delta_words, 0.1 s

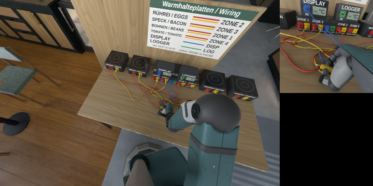R 171 781 284, -40 85 34, 65 0 76, 1, tips 17 35 105, 18 58 108, 6 45 63. Base. Head 75 62. Camera 1579, 0 88 47, 100 0 0

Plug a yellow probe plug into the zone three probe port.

R down 3 away 1 tipaway 0 close 1t502516493i503485492m500500499 B500500500
